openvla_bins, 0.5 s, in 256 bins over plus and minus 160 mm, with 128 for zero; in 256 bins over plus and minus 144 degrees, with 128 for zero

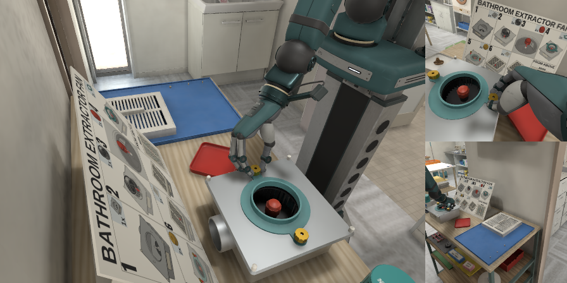R 89 55 563, 13 95 27, -95 19 -23, 14, tips 14 32 124, 21 61 125, 4 61 124. Base. Camera 496, 5 -77 -64

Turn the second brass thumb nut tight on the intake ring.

128 127 129 115 143 131 3 129 128 128 128 129 128 128 129 128 128 128 128
